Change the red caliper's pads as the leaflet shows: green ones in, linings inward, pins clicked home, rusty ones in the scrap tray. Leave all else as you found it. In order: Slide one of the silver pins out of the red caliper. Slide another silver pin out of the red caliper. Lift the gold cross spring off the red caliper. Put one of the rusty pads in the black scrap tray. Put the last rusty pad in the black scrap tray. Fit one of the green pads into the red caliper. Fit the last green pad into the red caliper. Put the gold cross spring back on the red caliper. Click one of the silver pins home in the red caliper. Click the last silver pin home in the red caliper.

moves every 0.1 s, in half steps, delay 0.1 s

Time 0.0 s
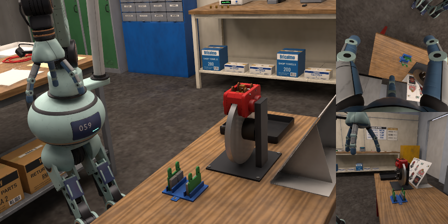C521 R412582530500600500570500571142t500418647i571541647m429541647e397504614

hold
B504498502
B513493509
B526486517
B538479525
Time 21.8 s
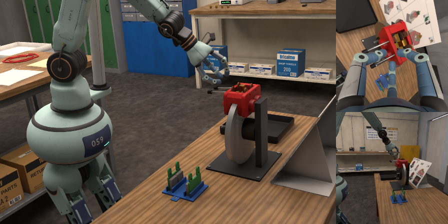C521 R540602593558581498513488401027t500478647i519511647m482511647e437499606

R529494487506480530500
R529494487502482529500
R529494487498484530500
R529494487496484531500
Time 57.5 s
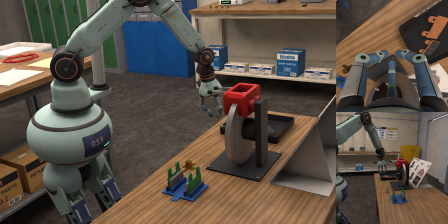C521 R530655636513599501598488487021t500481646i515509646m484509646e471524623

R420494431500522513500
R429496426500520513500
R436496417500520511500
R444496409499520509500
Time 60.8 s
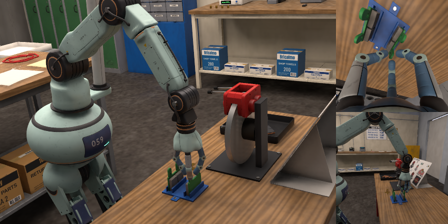C521 R504663536500600500583500444022t500481646i516509647m483509647e461533570

hold
hold
Rt500504500i496497500m505498500
hold
Rt500504500i495497500m505497500
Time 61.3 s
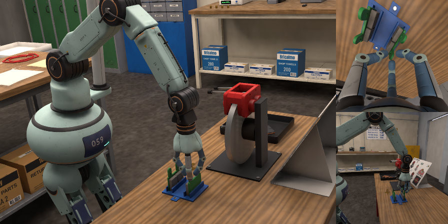C521 R504664536500600500583500444018t500483646i515508647m485509647e461533569

Rt500504501i495497500m505497500
Rt500504501i495497500m505497500
Rt500505500i495497499m505497499
Rt500506497i493496496m507496496
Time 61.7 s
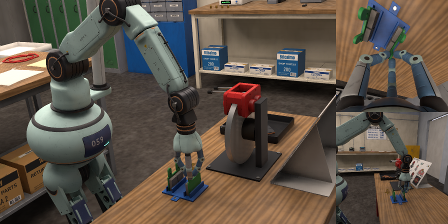C521 R504664536500600500583500444008t500487648i510506647m490506647e461533569

Rt500516490i480488486m519488486
R500500500t500525483i471482474m528482475
Rt500528480i469481470m529481472
Ri470481472m530481472
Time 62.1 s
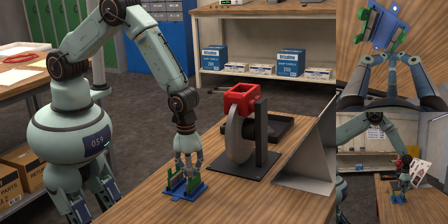C521 R504664536500600500583500444000t500490646i505505645m495505645e461534569

hold
R500494500i471481472
R500484500t500527482
R500472500
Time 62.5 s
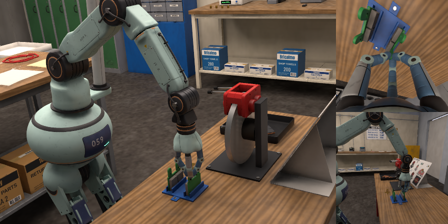C521 R504663536500600500583500444000t500490646i505505645m495505645e461533570

R500462500
R500462500
R500468500
R500482500
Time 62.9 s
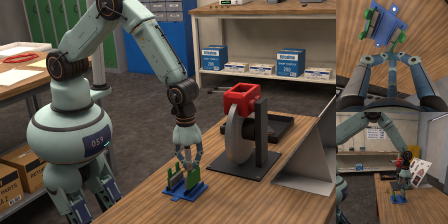C521 R504656536500600500583500444000t500490646i505505645m495505645e458528572

R500492500
hold
hold
R506484504
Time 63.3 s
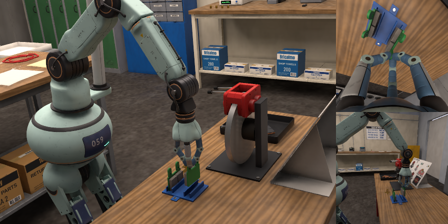C521 R504654536500600500583500444000t500490646i505505645m495505645e458527572

R512466510501500497500
R519446519
R523432522503500497500
R528418526503500497500
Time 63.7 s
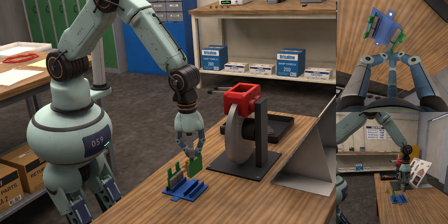C521 R508644540502600501583499444000t500490646i505505645m495505645e456522577

R533410528503500497500
R534406530502500495500
R534406530502500495500
R534408530503500497500
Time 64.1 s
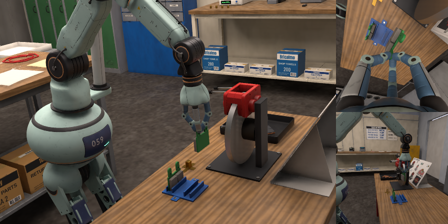C521 R515623546505600502583497444000t500490646i505505645m495505645e451514584

R534408530503500497500
R534410530503500497500
R537410533502500495500
R546416539502500495500
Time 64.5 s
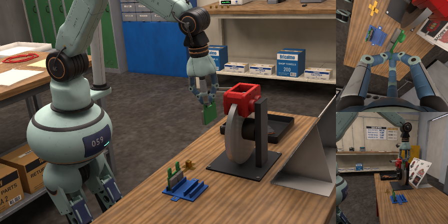C521 R523603553508600503583495444000t500490646i505505645m495505645e447509590

R555428546503502497500
R566444553
R571460557501500497500
R577478560
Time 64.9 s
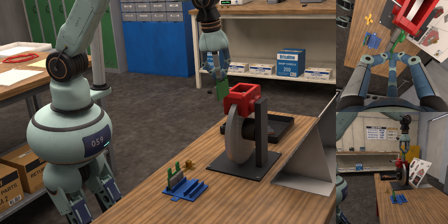C521 R537590565510599504582494443000t500490646i505505645m495505644e452510594

R577490562
R568500554502500499500
R554504544
R539504531
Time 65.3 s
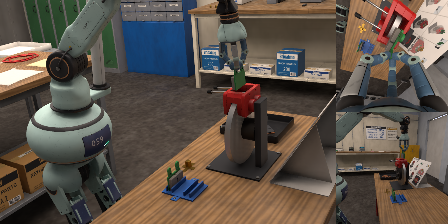C521 R552590577510599504582494443000t500490646i505505645m495505644e463518597

R524502519
R510500509
hold
hold
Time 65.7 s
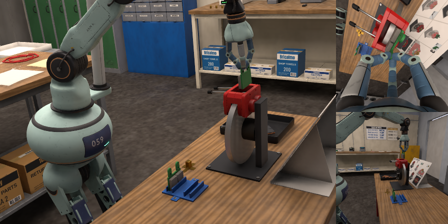C521 R555590580510599504582494443000t500490646i505505645m495505644e465520598

hold
R500500500
R502504499501500497500
R502508499
R501508497499500498500
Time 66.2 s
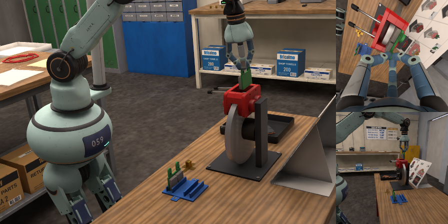C521 R555591579511599505582493443000t500490646i505505645m495505644e465520598

R500510500
R500510500
R500508500
R500508500
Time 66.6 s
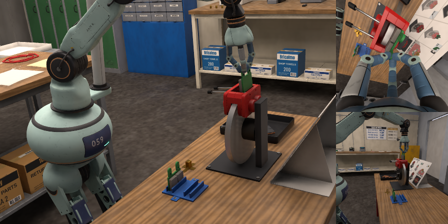C521 R556594579511599504582493443000t500490646i505505645m495505644e465521598

R500508500
R502508499
R503508497
R505508496
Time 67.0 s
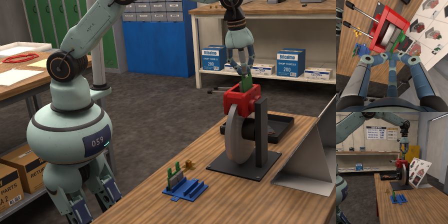C521 R556596579511599504582493443000t500490646i505505645m495505644e466521598

R505506496
R505506496
R505506496
R503508497
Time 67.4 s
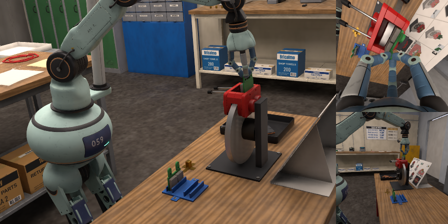C521 R557598578511599504582493443000t500490646i505505645m495505644e467523597

R501508497
R500510500
R500510500
R502508499503500501500
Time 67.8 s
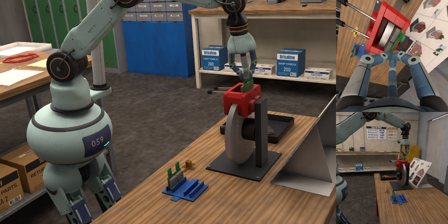C521 R557600578511599504582493443000t500490646i505505645m495505644e468524597

R502508499503500503500
R501510497504500505500
R501510497504500505500
R501510497504500505500
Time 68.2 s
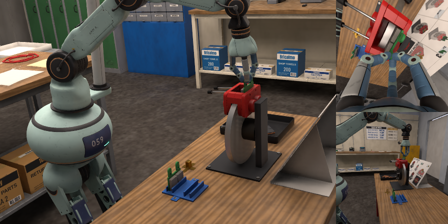C521 R558602578508599507582498443000t500490646i505505645m495505644e470527596

R502510499504500505500
R502508499503500503500
R500508500
R500510500501500502500
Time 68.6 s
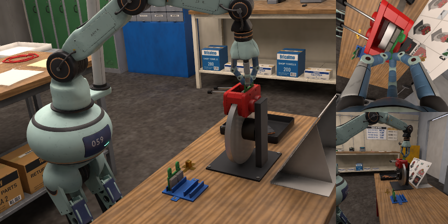C521 R558605578505599509582501443000t500490646i505505645m495505644e472530595

R500510500
R500510500
R498508501
R500508500
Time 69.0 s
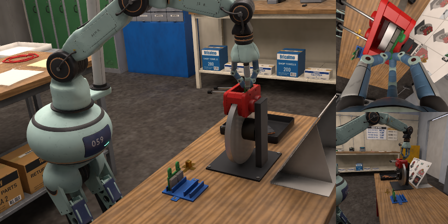C521 R558607578504600509582502443000t500490646i505505645m495505644e473531595

R500508500
R500510500
R500508500
hold
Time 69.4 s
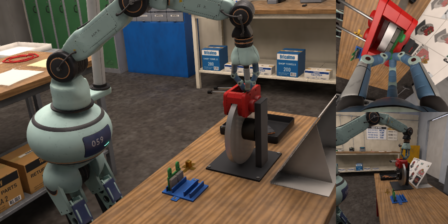C521 R558610578504600509582501443000t500490646i505505645m495505644e473531595

R500502500t500514492i483490488m516490488
R500500500t500501500i499500500m501500500
R500498500t500498500i502501500m498501500
Rt500496500i503502500m497502500
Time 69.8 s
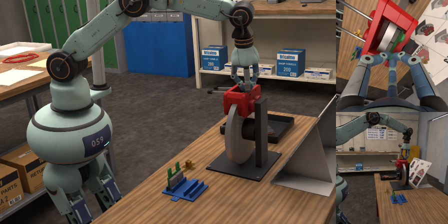C521 R558610578504600509582501443003t500488647i506505646m495505645e473531595

Rt500494499i507503500m493504500
Rt500493499i507503500m492503501
Rt500496500i507503501m493502501
Rm494502502
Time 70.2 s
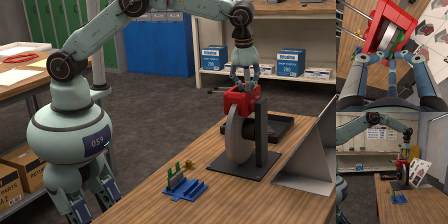C521 R558609578504599509582501443016t500481646i513508646m489508645e473531595

Rm494502502
R499492498m494502502
R499476498m494502502
R490464495m498500501
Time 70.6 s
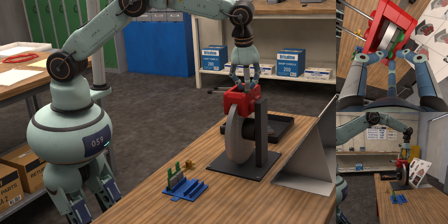C521 R558607578504599509582502443023t500481646i516510646m482510647e473531595

R470462487m501500500
R446470475
R423484462
R410498456
